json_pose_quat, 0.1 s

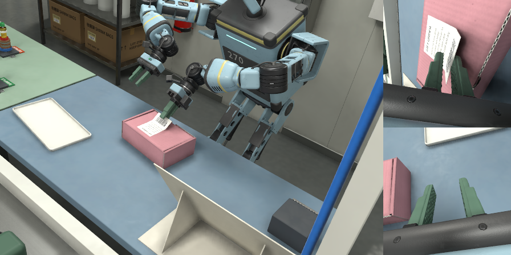R 589 -176 144, 82 1 -58, 1 -100 0, 36. L 621 56 108, 74 3 -67, -67 -2 -74, 13. Base. Camera 1489 985 933, -61 -56 -56, -72 68 12
{"right": {"position": [0.589, -0.176, 0.144], "rotation": [0.004, -0.888, -0.006, -0.459], "gripper": 0.036}, "left": {"position": [0.621, 0.056, 0.108], "rotation": [0.295, -0.656, 0.636, -0.279], "gripper": 0.013}, "base": [0.000, 0.000, 0.000]}

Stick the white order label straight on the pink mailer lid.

{"left": {"position": [0.618, 0.056, 0.111], "rotation": [0.295, -0.656, 0.636, -0.280]}}
